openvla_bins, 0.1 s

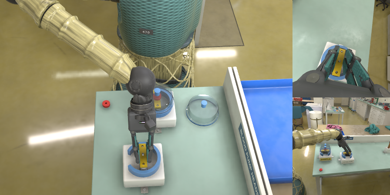R -9 172 1057, 3 94 34, -100 5 -4, 21. Camera 1065, 0 -61 -80

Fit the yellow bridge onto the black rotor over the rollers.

128 129 128 128 129 129 1
